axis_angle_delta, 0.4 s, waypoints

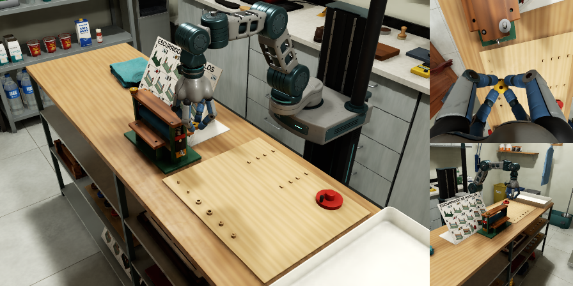R 637 95 222, 0 -1 -100, -55 84 -1, 23, tips 0 -22 156, 21 0 155, 0 20 155, -21 0 156. Base. Camera 1209 986 875, -48 -67 -56, -81 59 0

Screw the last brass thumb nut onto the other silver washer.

position: -1.4 -6.9 1.0; rotation: 0.01 0.01 1.00 24.8; gripper: 0.8; thumb: 0.0 0.6 -0.3; index: -1.1 0.1 -0.5; middle: 0.0 -1.0 -0.5; ring: 1.2 0.1 -0.6
base: 0.0 0.0 0.0
